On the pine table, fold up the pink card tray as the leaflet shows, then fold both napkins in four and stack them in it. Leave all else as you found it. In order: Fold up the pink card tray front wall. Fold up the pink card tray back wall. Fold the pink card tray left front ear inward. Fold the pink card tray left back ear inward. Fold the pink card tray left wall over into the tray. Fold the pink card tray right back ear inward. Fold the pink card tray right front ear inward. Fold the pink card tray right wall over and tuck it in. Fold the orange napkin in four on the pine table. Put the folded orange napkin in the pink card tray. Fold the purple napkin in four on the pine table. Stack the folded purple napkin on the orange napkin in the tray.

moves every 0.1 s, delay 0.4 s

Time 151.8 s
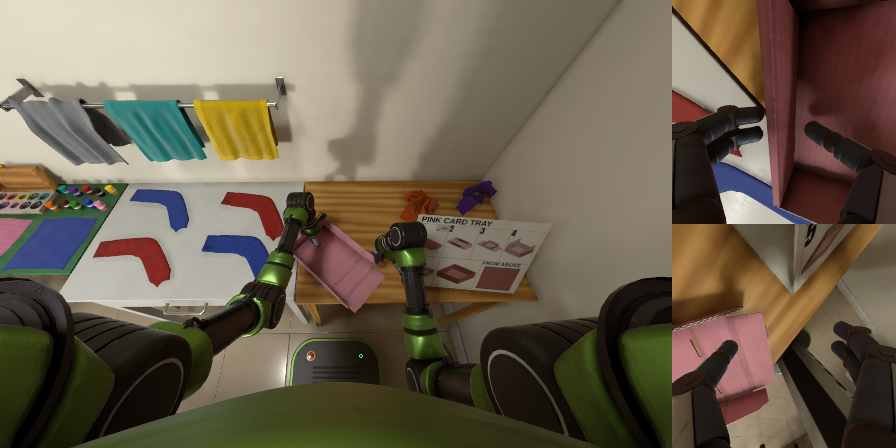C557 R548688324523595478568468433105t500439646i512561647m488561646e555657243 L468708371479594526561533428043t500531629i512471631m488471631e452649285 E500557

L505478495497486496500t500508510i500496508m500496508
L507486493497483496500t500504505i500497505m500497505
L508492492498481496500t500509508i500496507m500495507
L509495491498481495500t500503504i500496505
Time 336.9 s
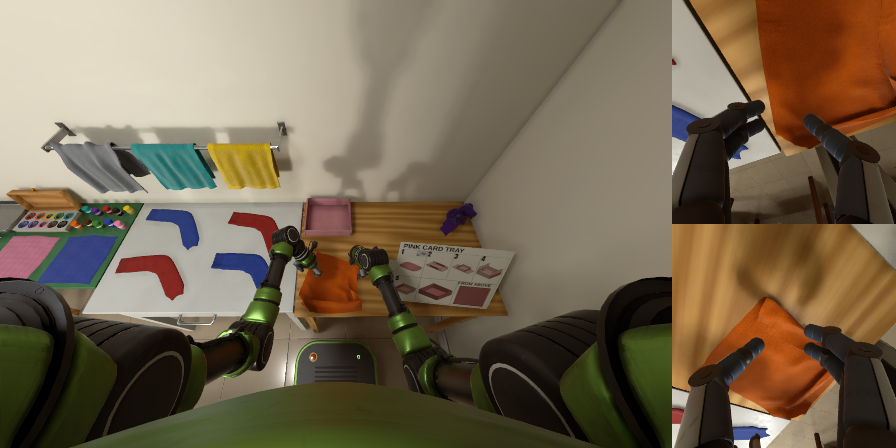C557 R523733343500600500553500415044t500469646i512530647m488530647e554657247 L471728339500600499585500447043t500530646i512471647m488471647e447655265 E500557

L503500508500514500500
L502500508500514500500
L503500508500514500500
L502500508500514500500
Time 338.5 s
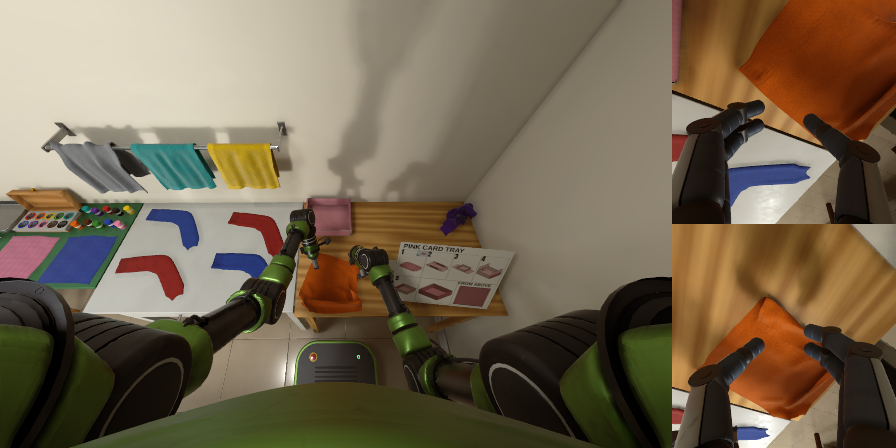C557 R523733343500600500553500415044t500469646i512530647m488530647e554657247 L475730352500600500527500404043t500531646i512471647m488470647e454646290 E500557

L504504511500518500500
L504503509500517500500
L503502508501515500500
L502501505501510500500
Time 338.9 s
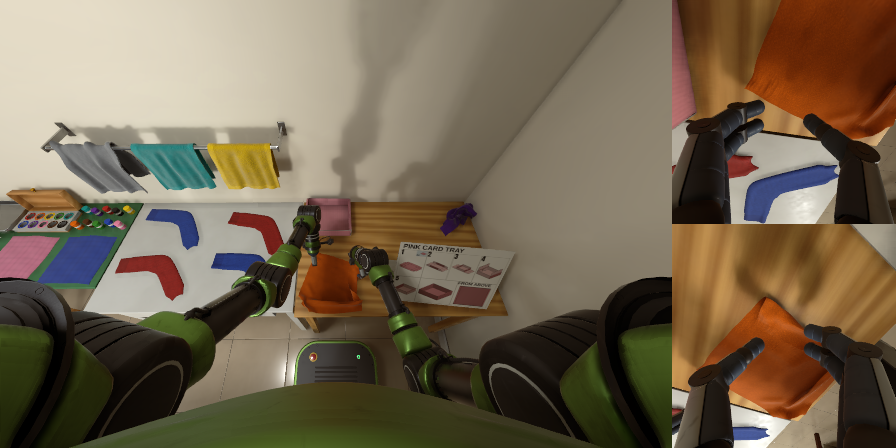C557 R523733343500600500553500415044t500469646i512530647m488530647e554657247 L477732357500600500503499400044t500531646i512470647m488470647e457640299 E500557

hold
hold
hold
hold
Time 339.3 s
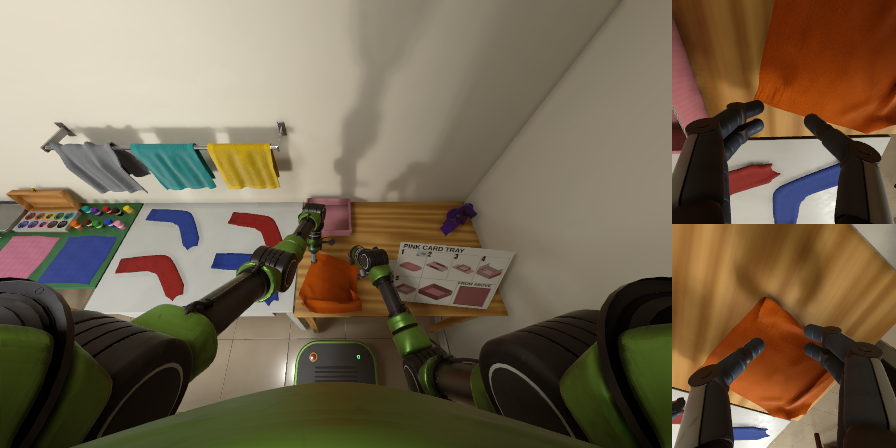C557 R523733343500600500553500415044t500469646i512530647m488530647e554657246 L478733360501600500485500401044t500531646i512470647m488470647e460634305 E500557

R500499499500497500500 L499499496500496500500
R500500500500494499500 L499498493500493500500
R501501500499491499500 L498497489500489500500
R501502500499489499500 L497496487500487500500
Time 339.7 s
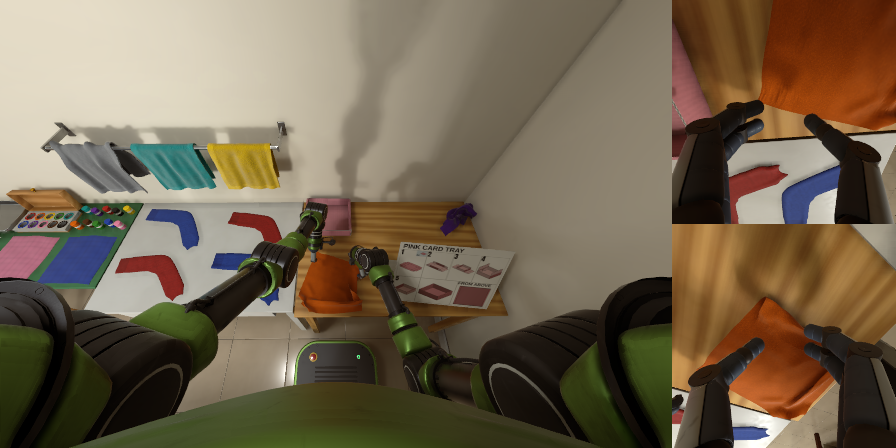C557 R523733343500600500553500415044t500469646i512530647m488530647e554657247 L478733361500600500482500402044t500531646i512470647m488470647e461634306 E500557

R502503500499488499500 L497496484500485500500
R501505500499486499500 L497496483500483500500
R501507500499485498500 L498496482500482500500
R501509500498484498500 L498496481500481500500
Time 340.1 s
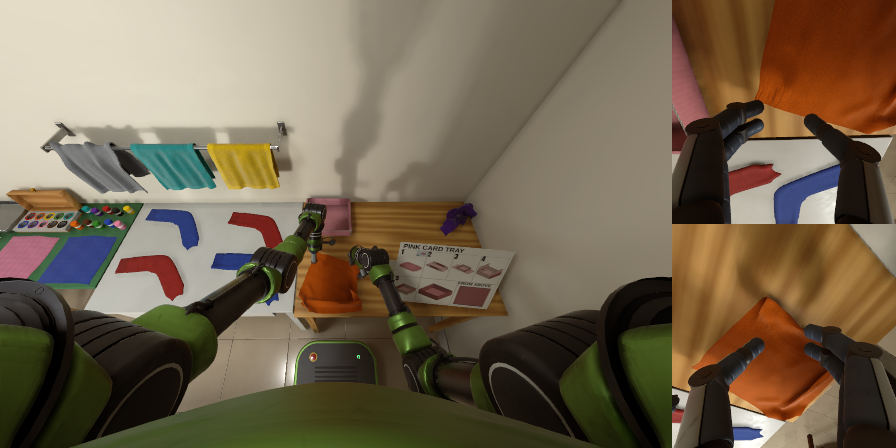C557 R523734343501600499558499419044t500469646i512530647m488530647e554657247 L478733359500600500490500401044t500531646i512470647m488470647e460636303 E500557

R502511500498484498500 L499496480500480500500
R501512500498483498500 L499497479500479500500
R501513499498483498500 L499497478500478500500
R500515499498483498500 L499498477500477500500
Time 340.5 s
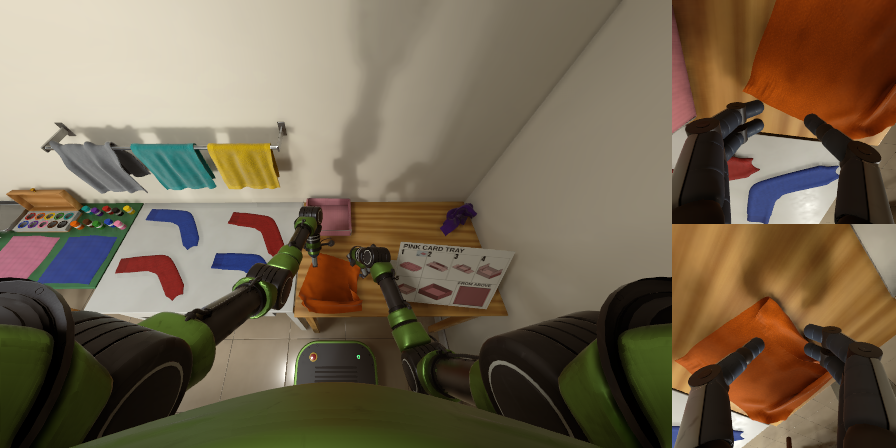C557 R524736343503600498571496430044t500469646i512530647m488530647e554657250 L477732353500600500511500401044t500531646i512470647m488470647e456644293 E500557

R500515499499484499500 L499498475500477499500
R500515500499485499500 L500499474500476499500
R500515499499486499500 L501499473500476499500
R500515500499487498500 L502500473500476500500
